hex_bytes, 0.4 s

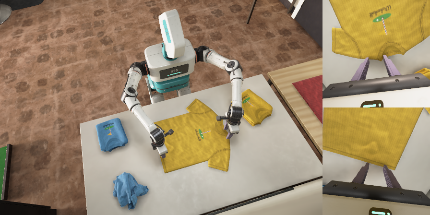R -88 1262 384, 1 100 -5, 42 -5 -90, 54. L 337 1262 502, 1 100 -5, -10 5 99, 54. Base. Camera 1344, -6 87 49, 100 7 0

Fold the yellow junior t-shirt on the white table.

7DB8DBA1585B80198D93E7D5727A067A480265A93E800800800
